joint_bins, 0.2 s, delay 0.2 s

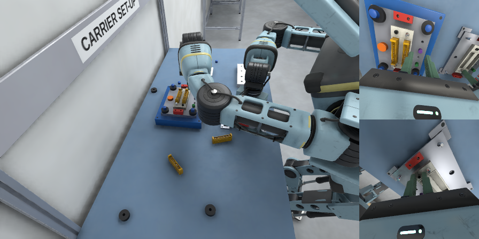R joints 118 4 -91 107 -91 89 -165, 361 64 45, 0 0 -100, 100 -3 0, 16. L joints 120 15 -81 67 88 -100 -15, 610 94 120, 0 0 -100, -91 -40 0, 30. Torso joints 383. Base. Camera 195 707 670, 46 -53 -71, -81 -58 -9

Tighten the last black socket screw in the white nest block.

128 128 128 128 128 128 127 0 128 128 128 128 128 128 128 69 128 128 128 128
